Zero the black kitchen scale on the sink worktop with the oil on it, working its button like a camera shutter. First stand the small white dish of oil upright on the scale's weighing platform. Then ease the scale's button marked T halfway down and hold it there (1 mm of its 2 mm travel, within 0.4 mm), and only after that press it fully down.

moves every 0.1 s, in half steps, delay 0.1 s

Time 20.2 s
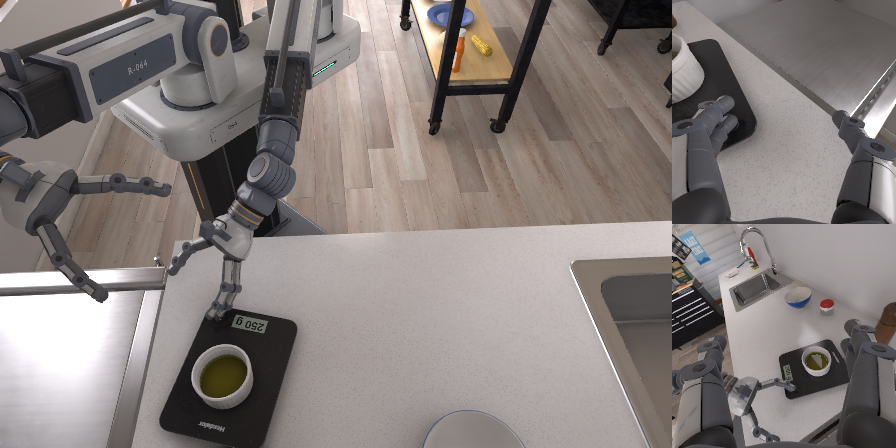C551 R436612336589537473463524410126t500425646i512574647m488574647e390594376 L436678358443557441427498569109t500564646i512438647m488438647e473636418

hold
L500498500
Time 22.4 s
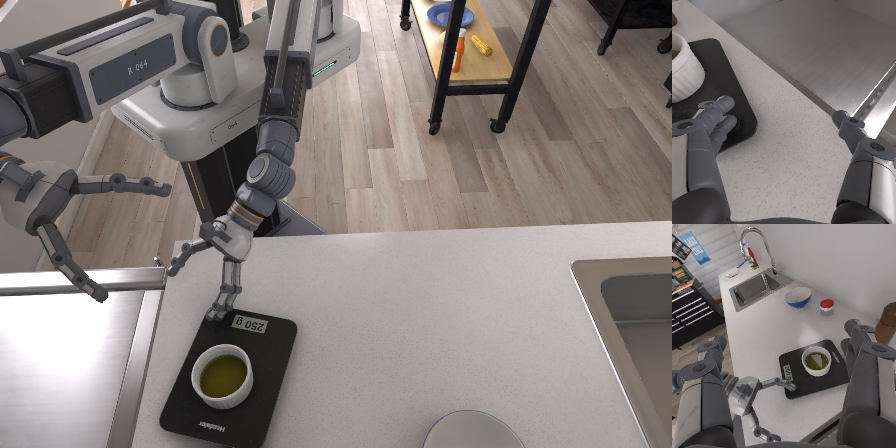C551 R436612336589537473463524410126t500425646i512574647m488574647e390594376 L436678358443558441427497568109t500564646i512438647m488437647e473636418

hold
hold
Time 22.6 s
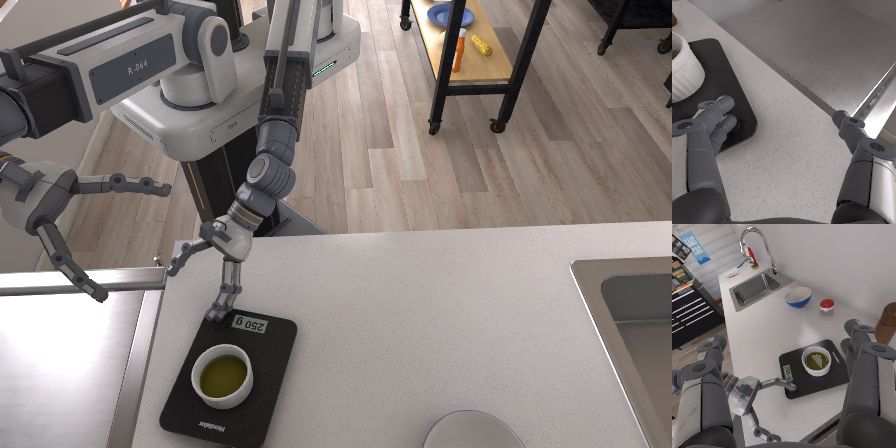C551 R436612336589537473463524410126t500425646i512574647m488574647e390594376 L436678358443558441427498568109t500564646i512438647m488437647e473636418

hold
hold
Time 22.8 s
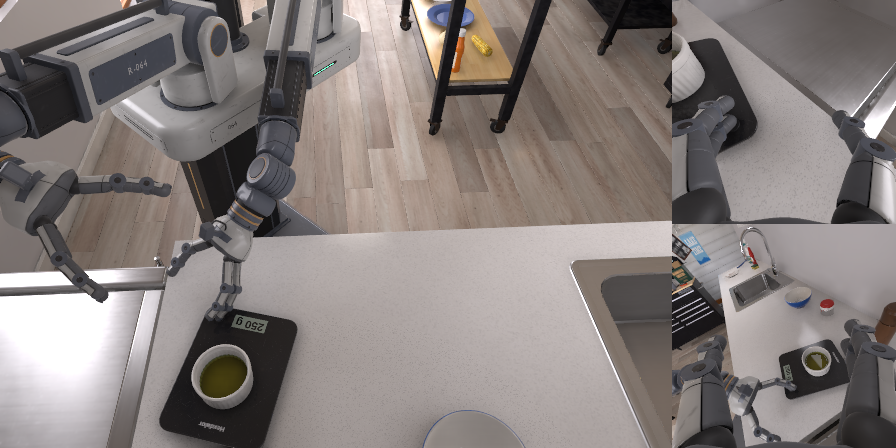C551 R436612336589537473463524410126t500425646i512574647m488574647e390594376 L436678358443558441427498568109t500564646i512438647m488437647e473636418

hold
hold
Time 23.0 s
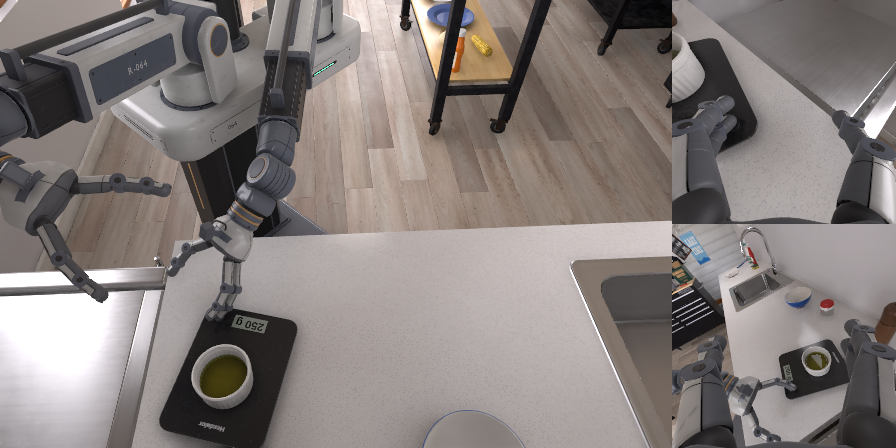C551 R436612336589537473463524410126t500425646i512574647m488574647e390594376 L436678358443558441427498568109t500564646i512438647m488437647e473636418

hold
hold
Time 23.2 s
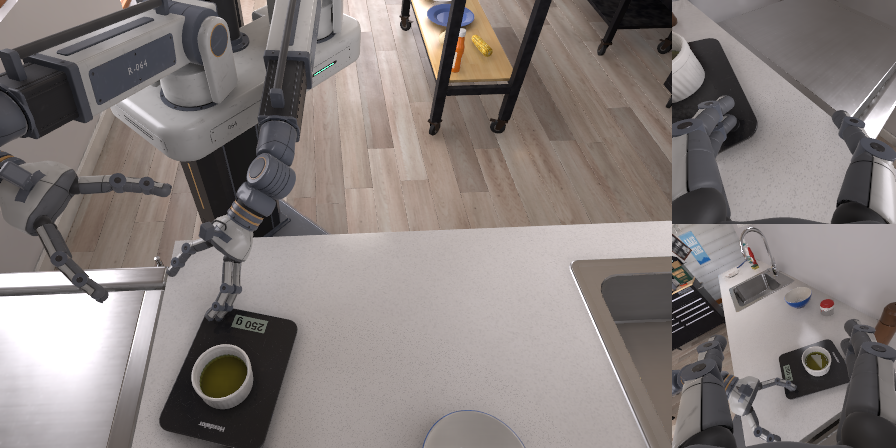C551 R436612336589537473463524410126t500425646i512574647m488574647e390594376 L436678358443558441427498568109t500564646i512438647m488437647e473636418

L501498503501500503500
hold
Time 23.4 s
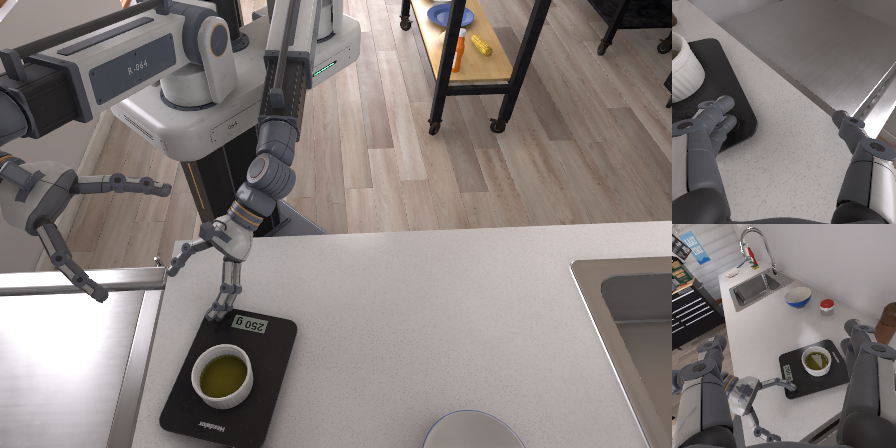C551 R436612336589537473463524410126t500425646i512574647m488574647e390594376 L436678358443557441427497568109t500564646i512438647m488437647e473636418

hold
hold
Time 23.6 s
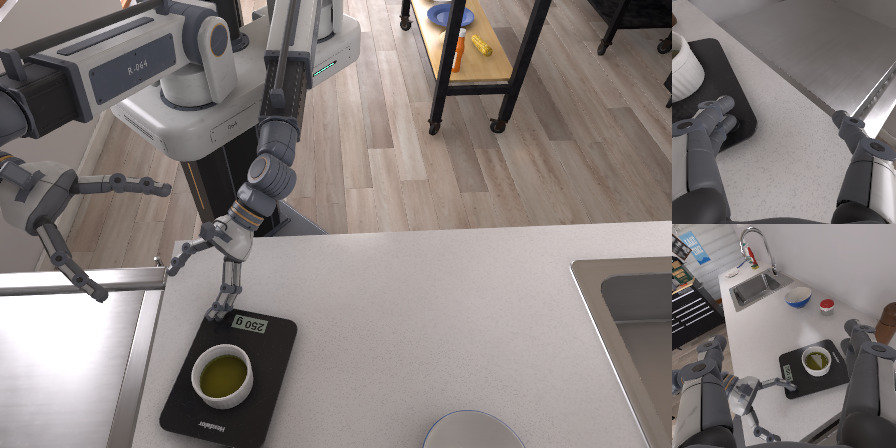C551 R436612336589537473463524410126t500425646i512574647m488574647e390594376 L436678358443557441427497568109t500564646i512438647m488437647e473636418

Lm500501500
hold
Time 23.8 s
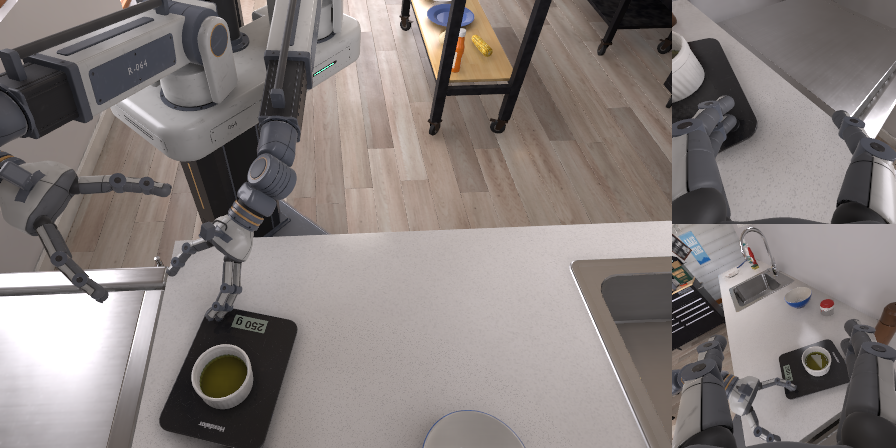C551 R436612336589537473463524410126t500425646i512574647m488574647e390594376 L436678358443557441427497568109t500564646i512438647m488437647e473636418

hold
hold
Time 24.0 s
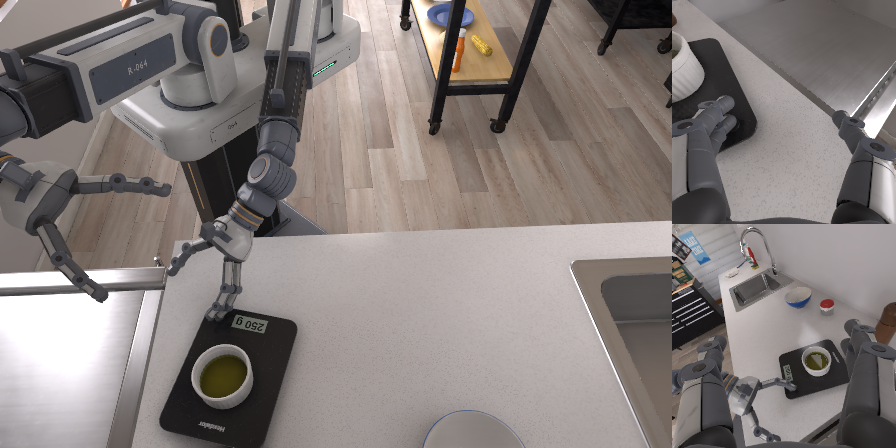C551 R436612336589537473463524410126t500425646i512574647m488574647e390594376 L436678358443557441427497568109t500564646i512438647m488437646e473636418

hold
hold
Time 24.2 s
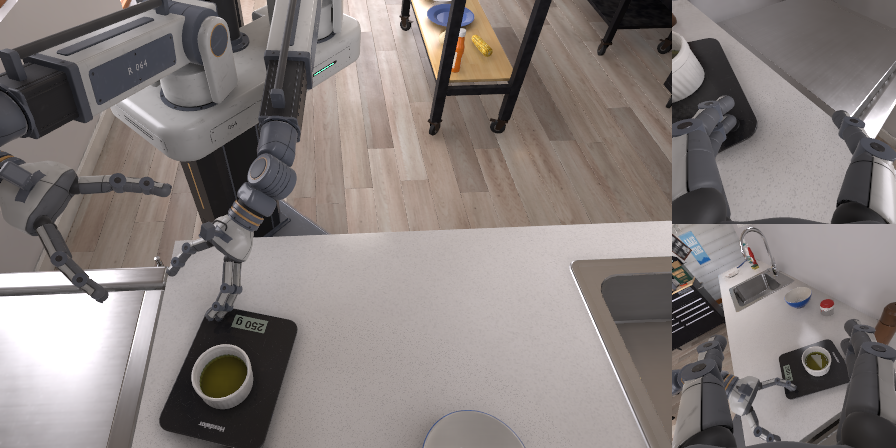C551 R436612336589537473463524410126t500425646i512574647m488574647e390594376 L436678358443557441427497568109t500564646i512438647m488437646e473636418

L501498503502498501500
hold
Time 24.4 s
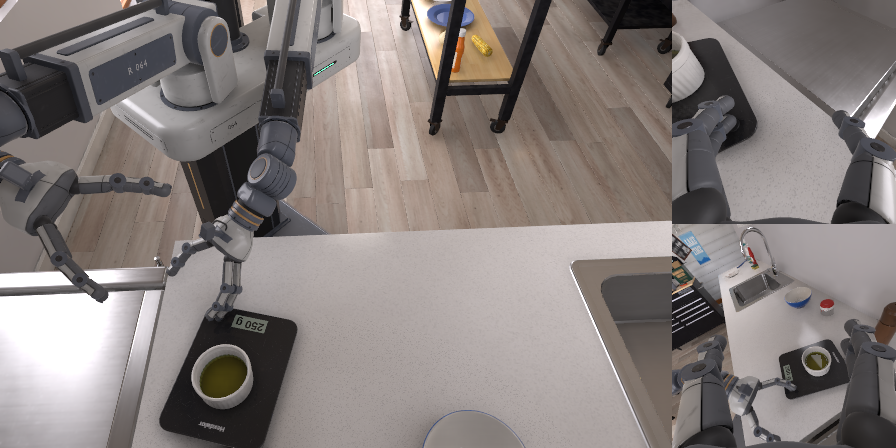C551 R436612336589537473463524410126t500425646i512574647m488574647e390594376 L436678358443557441427497568109t500564646i512438647m488437646e473636418

hold
hold
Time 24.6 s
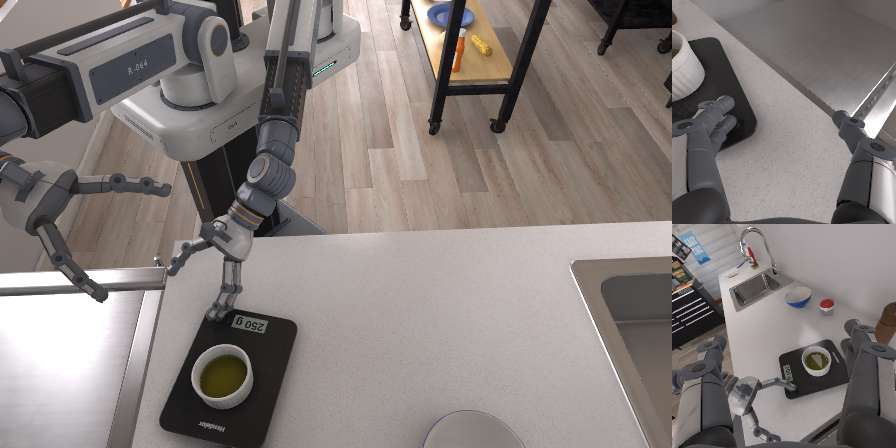C551 R436612336589537473463524410126t500425646i512574647m488574647e390594376 L436678358443558441426496568109t500564646i512438647m488437646e473636418

Lm500502500
hold
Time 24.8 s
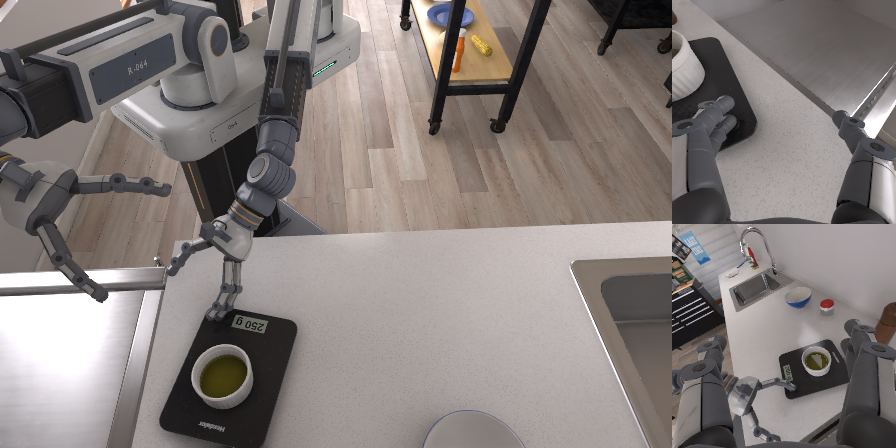C551 R436612336589537473463524410126t500425646i512574647m488574647e390594376 L436678358443558441426496568109t500564646i512438647m488437646e473636418

hold
hold
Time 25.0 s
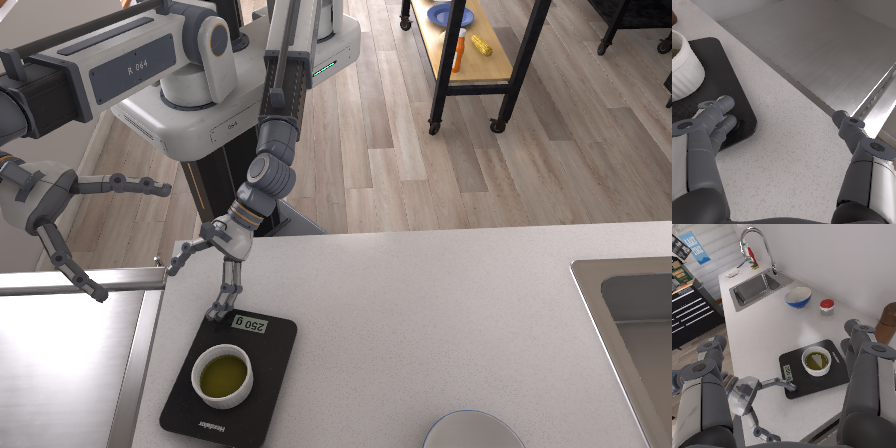C551 R436612336589537473463524410126t500425646i512574647m488574647e390594376 L436678358443558441426497568109t500564646i512438647m488437646e473636418

hold
Lm500501501
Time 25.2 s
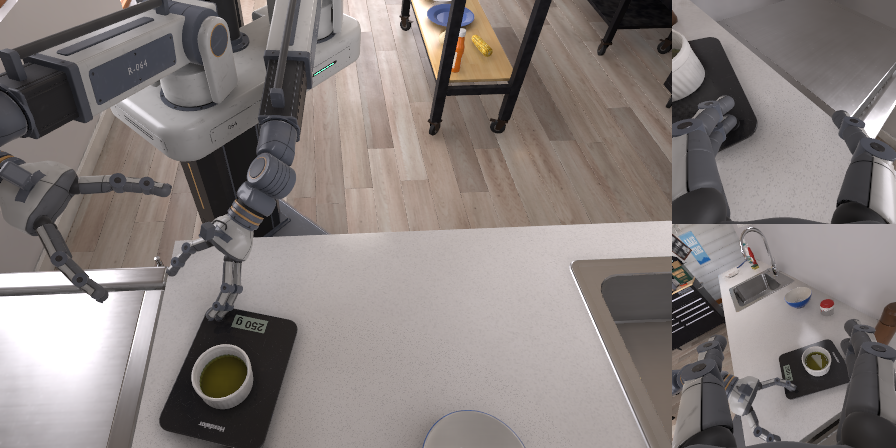C551 R436612336589537473463524410126t500425646i512574647m488574647e390594376 L436678358443558441426497568109t500564646i512438647m488437646e473636418

hold
hold
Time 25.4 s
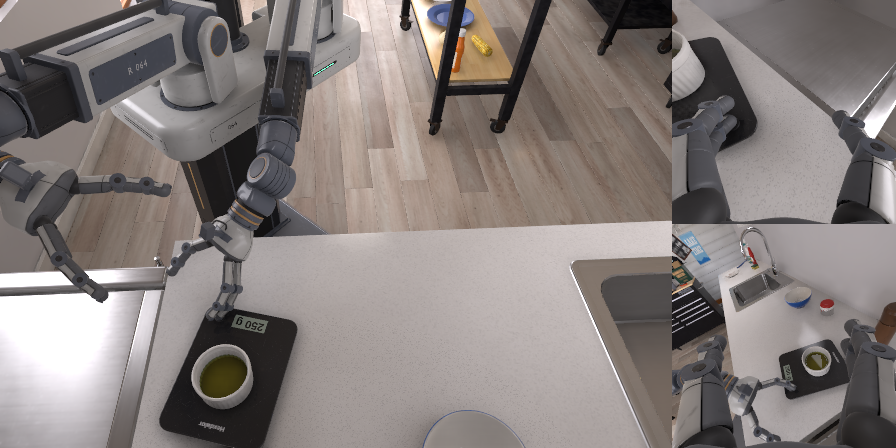C551 R436612336589537473463524410126t500425646i512574647m488574647e390594376 L436678358443558441426496568109t500564646i512438647m488437646e473636418

hold
hold
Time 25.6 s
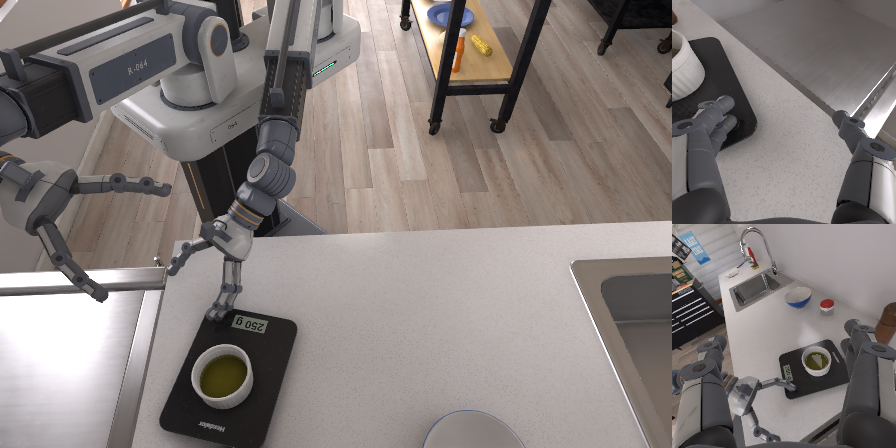C551 R436612336589537473463524410126t500425646i512574647m488574647e390594376 L436678358443558441426497568109t500564646i512438647m488437647e473636418

hold
hold
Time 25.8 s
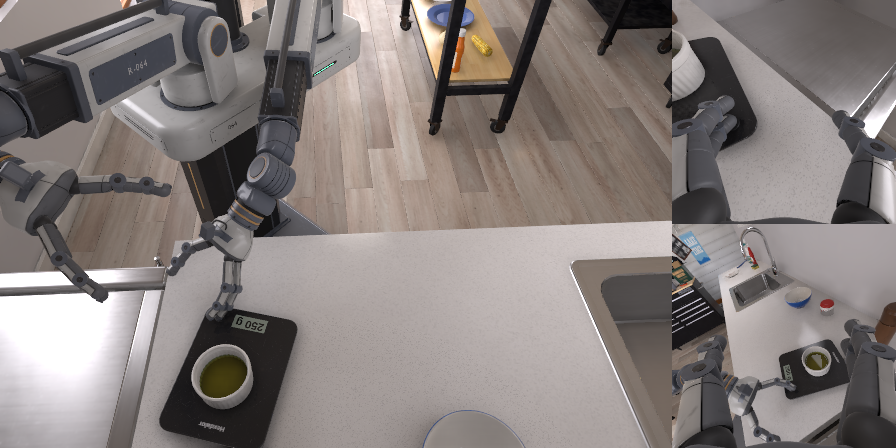C551 R436612336589537473463524410126t500425646i512574647m488574647e390594376 L436678358443558441426497568109t500564646i512438647m488437647e473636418

hold
hold
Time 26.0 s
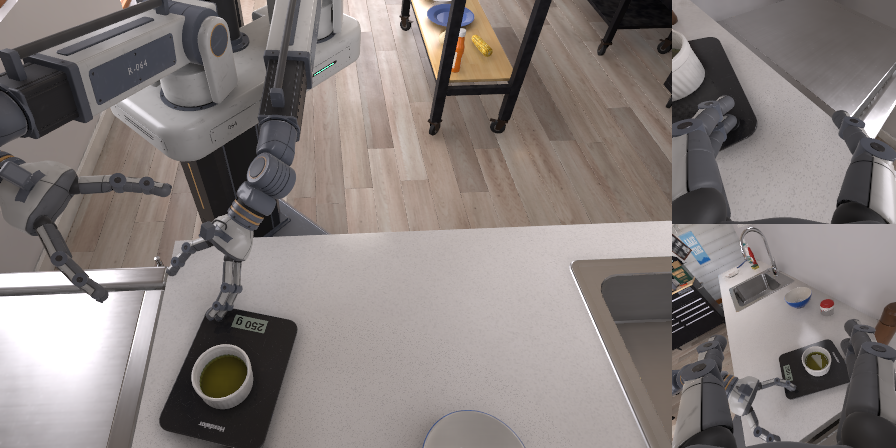C551 R436612336589537473463524410126t500425646i512574647m488574647e390594376 L436678358443558441426497568109t500564646i512438647m488437647e473636418

hold
hold
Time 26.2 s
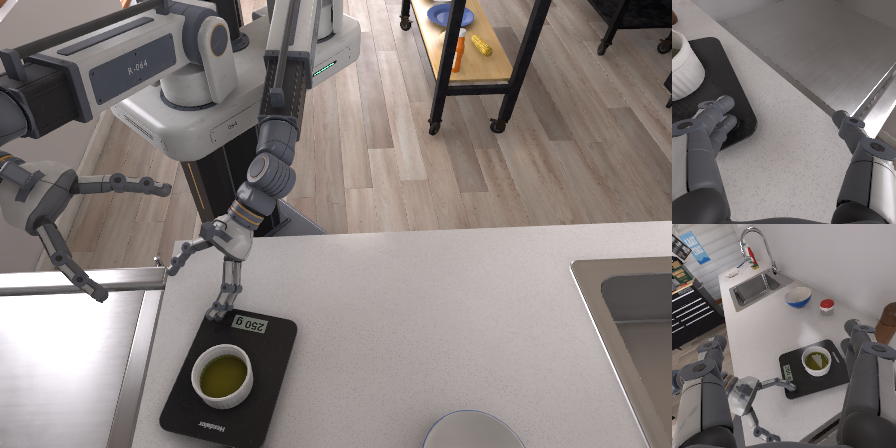C551 R436612336589537473463524410126t500425646i512574647m488574647e390594376 L436678358443558441426497568109t500564646i512438647m488437647e473636418

hold
hold
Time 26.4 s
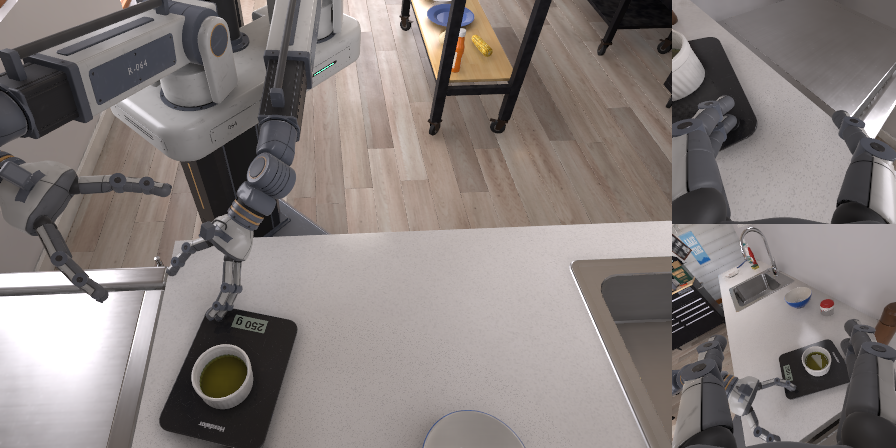C551 R436612336589537473463524410126t500425646i512574647m488574647e390594376 L436678358443558441426497568109t500564646i512438647m488437647e473636418

hold
hold
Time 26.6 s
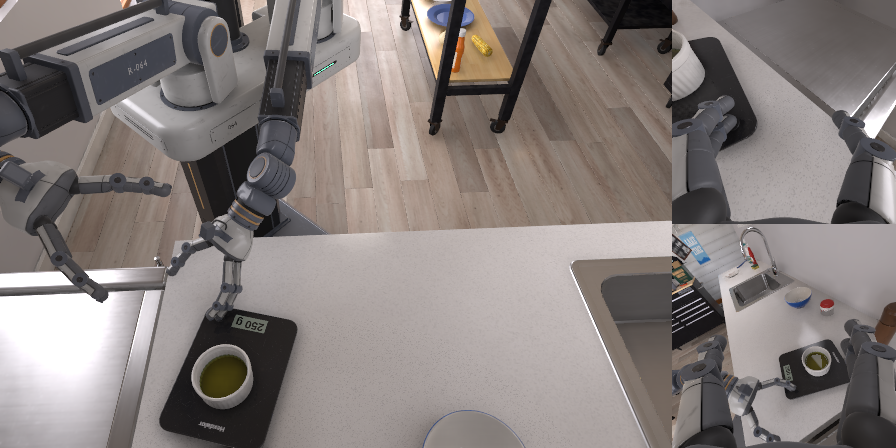C551 R436612336589537473463524410126t500425646i512574647m488574647e390594376 L436678358443558441426497568109t500564646i512438647m488437647e473636418

hold
hold
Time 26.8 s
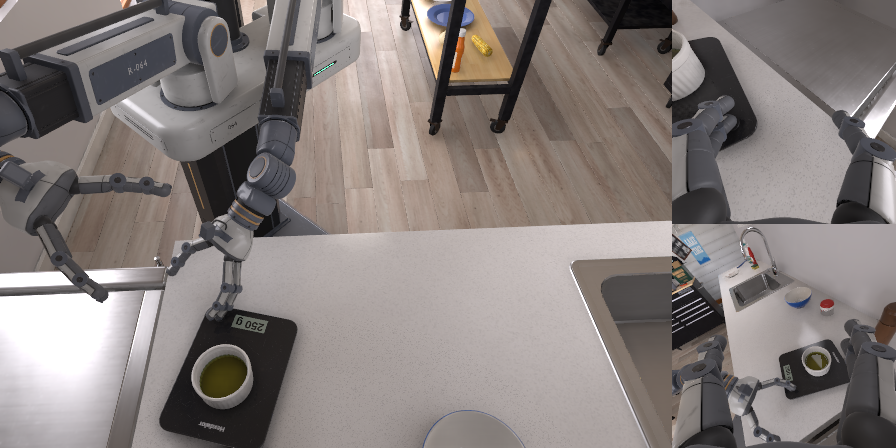C551 R436612336589537473463524410126t500425646i512574647m488574647e390594376 L436678358443558441426497568109t500564646i512438647m488437647e473636418

Lm500501500
hold
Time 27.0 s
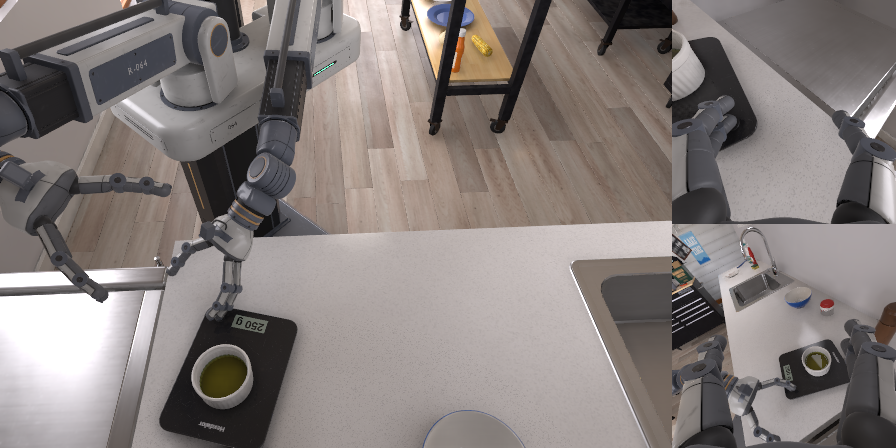C551 R436612336589537473463524410126t500425646i512574647m488574647e390594376 L436678358443558441426497568109t500564646i512438647m488437647e473636418

hold
L500500500
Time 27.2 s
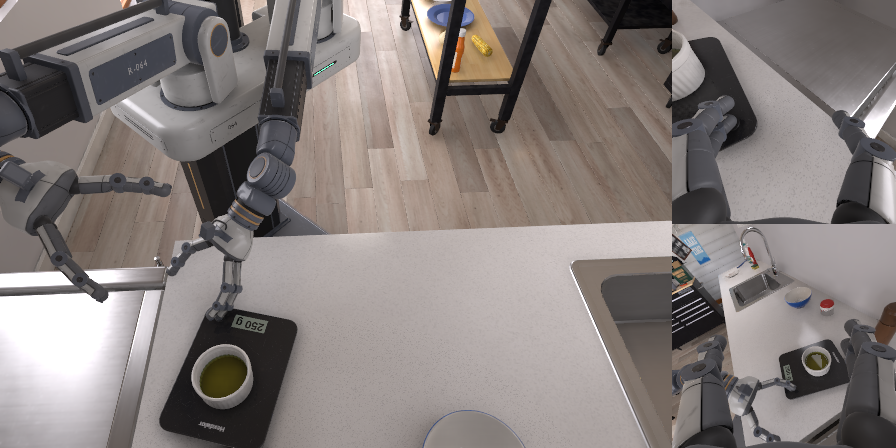C551 R436612336589537473463524410126t500425646i512574647m488574647e390594376 L436678358443558441426497568109t500564646i512438647m488437647e473636418

L499502502
L499502502
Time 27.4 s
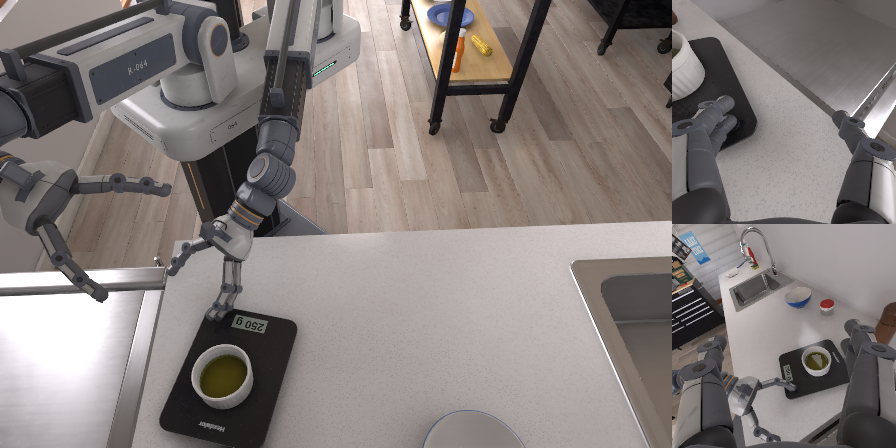C551 R436612336589537473463524410126t500425646i512574647m488574647e390594376 L436678358443558441426497567109t500564646i512438647m488437647e473636418

L501502503
L502502501
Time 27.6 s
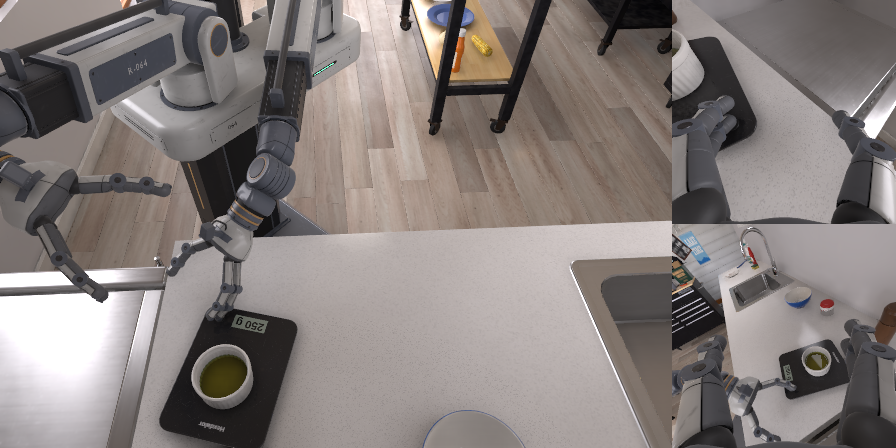C551 R436612336589537473463524410126t500425646i512574647m488574647e390594376 L436678358443558441426497568110t500564646i512438647m488437646e473636418

hold
hold
